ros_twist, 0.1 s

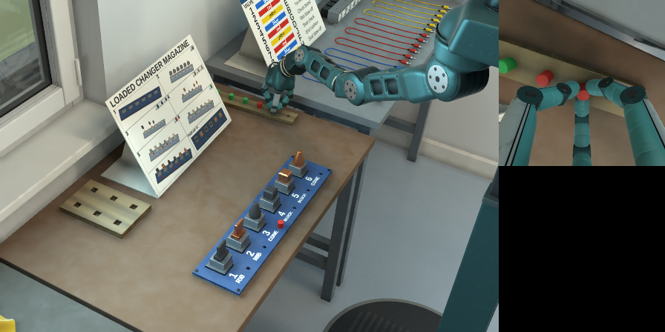R 654 -275 34, 14 -1 -99, -98 10 -14, 10, tips 0 -12 151, 13 7 152, -12 7 152. Base. Camera -172 1343 1264, 38 -68 -63, -85 -52 5

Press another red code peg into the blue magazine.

twist: {linear: {x: -0.001, y: 0.000, z: 0.042}, angular: {x: 0.00, y: 0.00, z: 0.00}}
gripper: {position: 0.000}
thumb: {thumb_x: 0.000, thumb_y: 0.000, thumb_z: 0.000}
index: {index_x: 0.000, index_y: 0.000, index_z: 0.000}
middle: {middle_x: 0.000, middle_y: 0.000, middle_z: 0.000}
cmd_vel: {linear: {x: 0.000, y: 0.000}, angular: {z: 0.00}}
